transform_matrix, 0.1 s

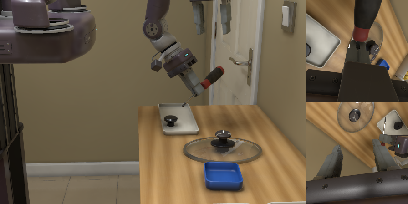R 464 -89 335, 13 3 -99, -82 57 -9, 60. L 449 37 136, 56 -20 -81, 44 -75 49, 5. Base. Camera 266 -1125 476, 4 95 -31, 100 -4 0
right matrix: -0.561 -0.818 0.129 0.464 -0.822 0.569 0.032 -0.089 -0.100 -0.088 -0.991 0.335; gripper: 0.060
left matrix: 0.704 0.443 0.555 0.449 0.632 -0.748 -0.204 0.037 0.325 0.495 -0.806 0.136; gripper: 0.005
base: 0.000 0.000 0.000

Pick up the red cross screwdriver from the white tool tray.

right matrix: -0.561 -0.818 0.130 0.463 -0.822 0.568 0.032 -0.089 -0.100 -0.088 -0.991 0.335
left matrix: 0.721 0.167 0.673 0.454 0.463 -0.839 -0.287 0.012 0.516 0.519 -0.682 0.144; gripper: 0.000
